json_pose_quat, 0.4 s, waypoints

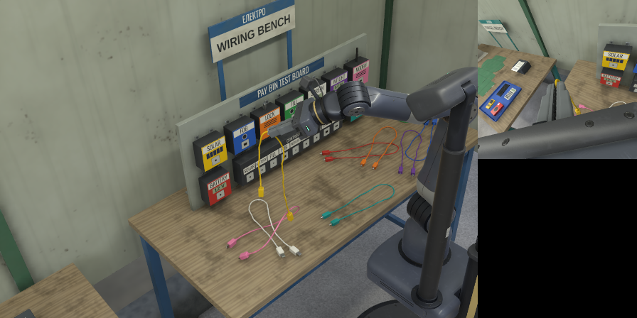R 297 408 481, 68 57 -47, 64 -76 0, 2. Base. Camera -602 1150 1242, 67 -46 -58, -62 -78 -8
{"arm": {"position": [0.297, 0.408, 0.481], "rotation": [0.175, -0.805, -0.295, -0.485], "gripper": 0.002}, "base": [0.000, 0.000, 0.000]}

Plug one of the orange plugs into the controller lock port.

{"arm": {"rotation": [0.174, -0.806, -0.293, -0.485], "gripper": 0.000}}
